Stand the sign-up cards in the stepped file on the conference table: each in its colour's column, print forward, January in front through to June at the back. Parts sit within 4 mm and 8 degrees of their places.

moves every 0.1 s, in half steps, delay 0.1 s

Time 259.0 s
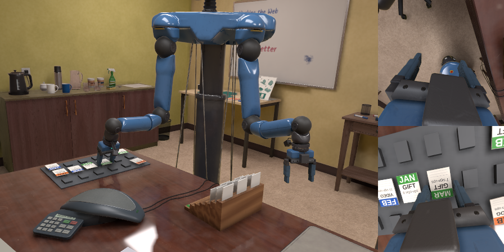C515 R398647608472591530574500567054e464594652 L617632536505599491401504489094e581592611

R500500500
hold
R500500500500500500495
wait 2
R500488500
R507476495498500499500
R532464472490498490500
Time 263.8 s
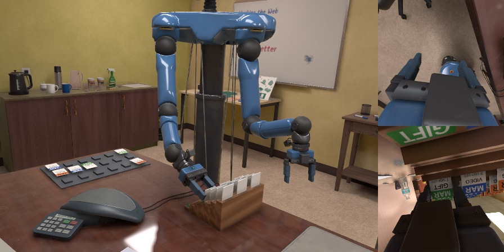C515 R523630495560541431575500566053e476580611 L617632536505599491401504489094e581592611

hold
R500500500500500500510
R500500500500500500508
hold
hold
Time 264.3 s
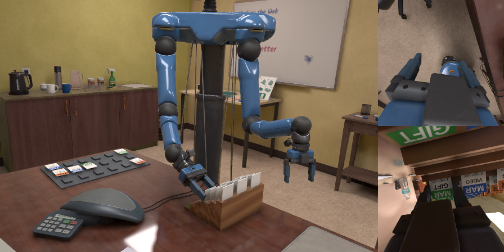C515 R523630495560541431575500566063e476580610 L617632536505599491401504489094e581592611

hold
hold
hold
hold
R494496508
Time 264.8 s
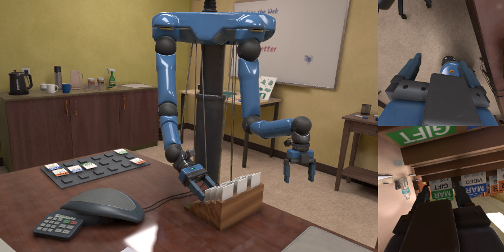C515 R524630495560541431575500566061e476580610 L617632536505599491401504489094e581592611

R484490520
R467482545506498505500
R450480570513498513500
R436488590524498524500
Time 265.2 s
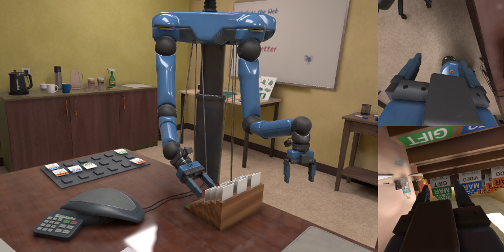C515 R518627502559545433575500566061e473586622 L617632536505599491401504489094e581592611

R429500602532496533500
R425508604534496534500
R428512604532496530500
R428514607529498528500
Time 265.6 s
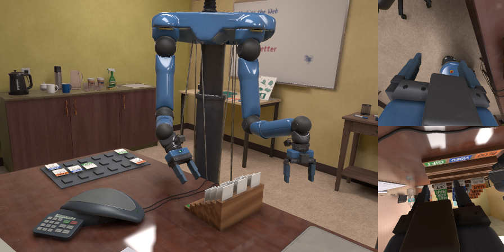C515 R503627524547571448573502568061e470591636 L617632536505599491401504489094e581592611

R428514607527496527500
R428514607526496525500
R428512607524496524500
R428514607524496524500
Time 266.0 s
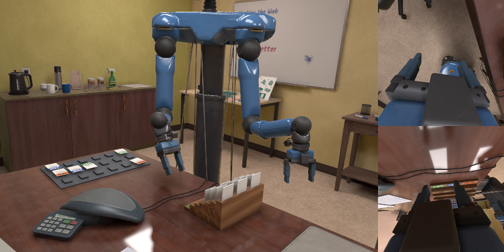C515 R489630545534586462572503570061e469593646 L617632536505599491401504489094e581592611

R428514607527496524500
R428514607527496524500
R428514607524496524500
R427514608526496525500
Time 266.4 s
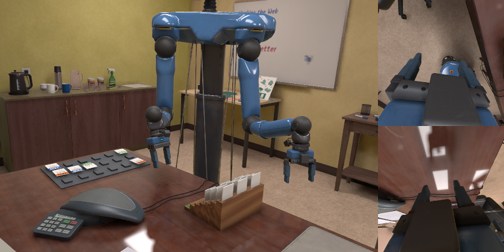C515 R472632568518596479570503572061e469594658 L617632536505599491401504489094e581592611

R427512608527496527500
R427512608530496529500
R426514610534496532500
R430516605534496532500
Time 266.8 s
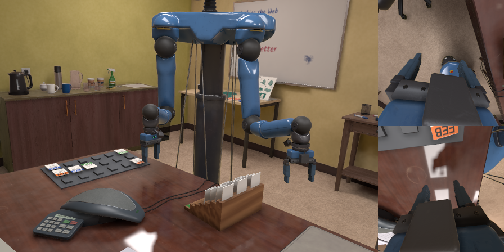C515 R456635592498600499568502574061e471593670 L617632536505599491401504489094e581592611

R434518596530496529500
R450524573519496521500
R468530546510498510500
R484524523
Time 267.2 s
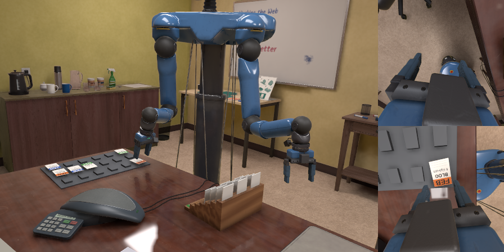C515 R443639612478596518566501575061e474592679 L617632536505599491401504489094e581592611

R495516506
hold
hold
hold
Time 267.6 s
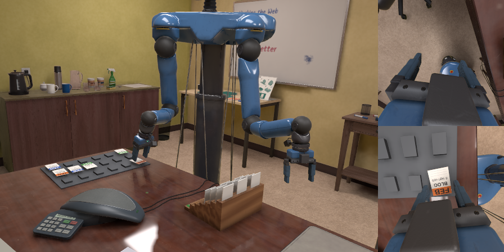C515 R441643615477595520566500575061e475591680 L617632536505599491401504489094e581592611

hold
R500502500
R497506500
R496514499
R498520499
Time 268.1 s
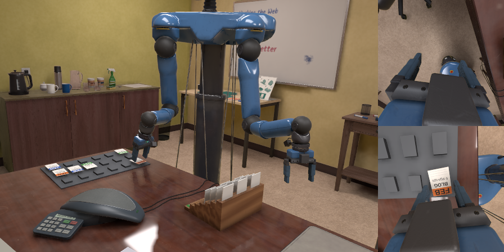C515 R440644615477595520566500576061e475591680 L617632536505599491401504489094e581592611

R500518500
R500516500500498500488
R500510500
R500504500500500500500
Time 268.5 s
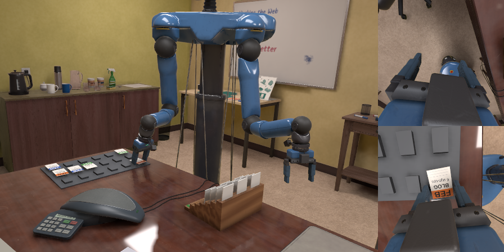C515 R440648615476595520565500576060e475591680 L617632536505599491401504489094e581592611

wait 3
R500500500500500500495
hold
hold
R500490500
R505478497498500499500
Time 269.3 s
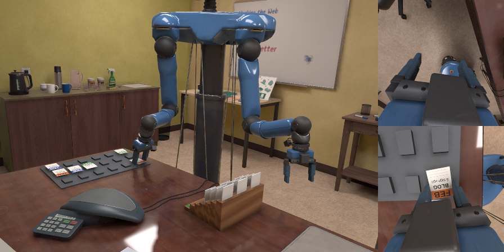C515 R440647615476595520565500576053e475591680 L617632536505599491401504489094e581592611

R529464477490500490500
R557454453478500480500
R582458435468502470500
R596470423462502465500
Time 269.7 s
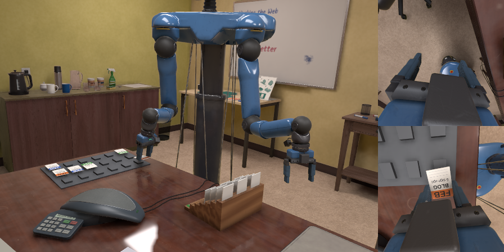C515 R451638606490599505566503575053e473591680 L617632536505599491401504489094e581592611

R601476417462500465500
R601476417465500467500
R600476419468502470500
R602478420470502471500
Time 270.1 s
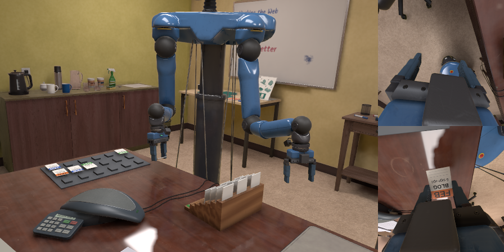C515 R474633588513597479567507574053e470592678 L617632536505599491401504489094e581592611

R602478420471500472500
R600478419471500475500
R600478419471500475500
R600480421473500473500
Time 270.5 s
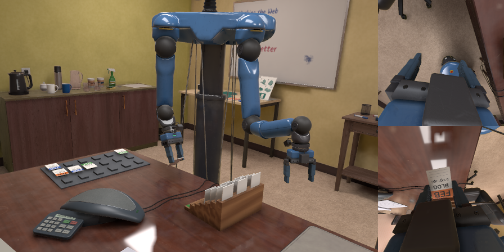C515 R496629570531586460569509572053e467593671 L617632536505599491401504489094e581592611

R599478420473500473500
R599478420471502475500
R599478420471502475500
R599480420468500472500
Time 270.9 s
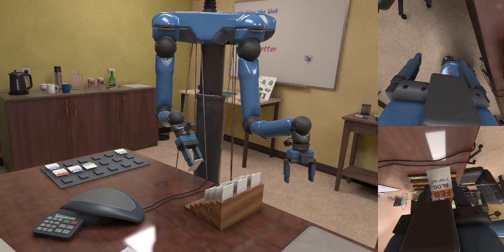C515 R515625555544572445571510570053e467594664 L617632536505599491401504489094e581592611

R599480420466500468500
R596482420465502467500
R592486422465502470500
R584494429471500475500
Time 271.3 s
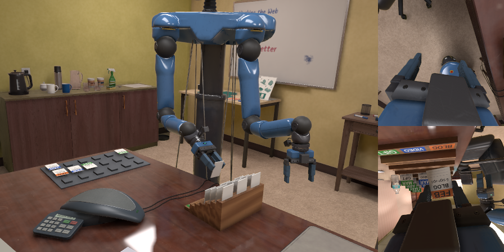C515 R537621537557544431574510567053e471594653 L617632536505599491401504489094e581592611

R565508444484500485500
R541520461494502495500
R519520479
R505514494
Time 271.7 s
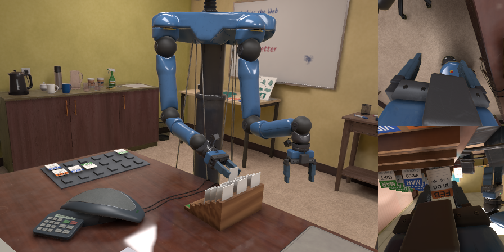C515 R549623526560531426575510565053e478592640 L617632536505599491401504489094e581592611

hold
hold
hold
hold
R502512501
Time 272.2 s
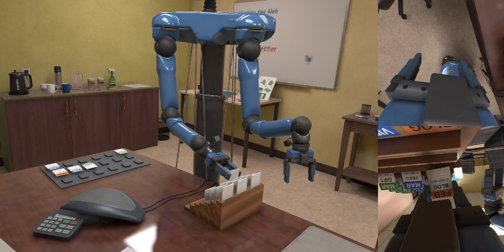C515 R549624526560531426575511565053e478592640 L617632536505599491401504489094e581592611

R500520503
R500518503
R502514501501500498500
R498518499505500494500
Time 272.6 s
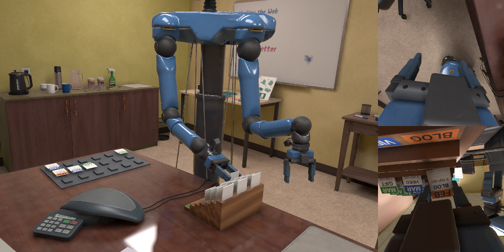C515 R550628526560531426575510565053e479591639 L617632536505599491401504489094e581592611

R495520496509500489500
R495518496509500489500
R497516498506500492500
R498512499
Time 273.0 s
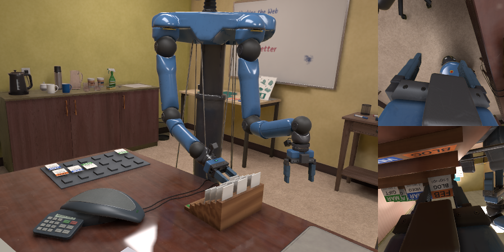C515 R549631526562531428575502566053e479591637 L617632536505599491401504489094e581592611

R498506499
hold
hold
hold
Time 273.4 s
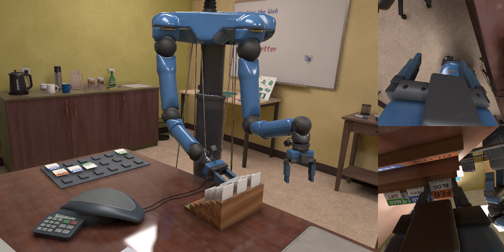C515 R549633526563531428575500566053e479591636 L617632536505599491401504489094e581592611

hold
R500500500500500500510
R500500500500500500507
hold
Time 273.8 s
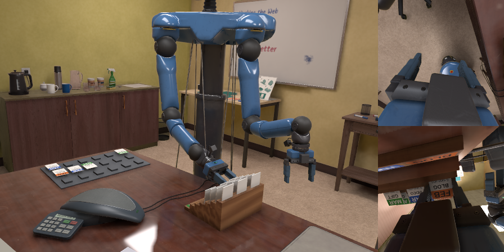C515 R549633526563531428575500566053e479591636 L617632536505599491401504489094e581592611

hold
hold
hold
hold
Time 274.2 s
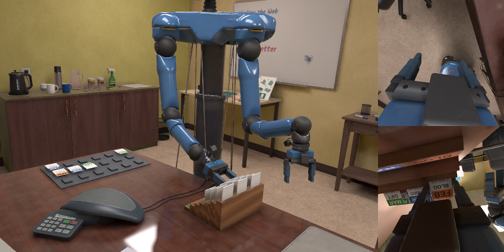C515 R549633525563531428575500566060e479591636 L617632536505599491401504489094e581592611

hold
hold
hold
R493494509
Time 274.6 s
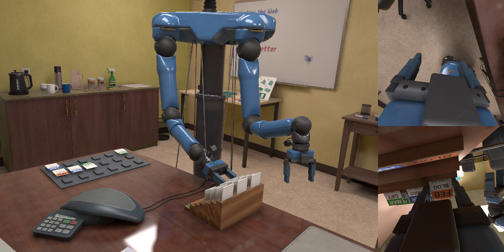C515 R549633525563531428575500566060e479591636 L617632536505599491401504489094e581592611

R481488518500498503500
R451482533493488512500
R421476542485476526500
R397484546478462544500
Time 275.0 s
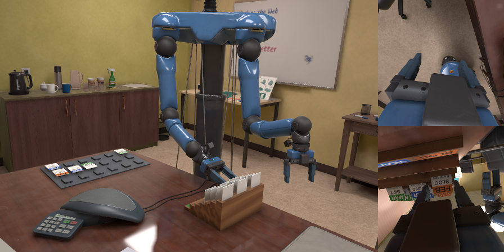C515 R543631529564532430573505569060e476592642 L617632536505599491401504489094e581592611

R386494545473450557500
R378502541470446563500
R375506539471448566500
R372508536473452566500
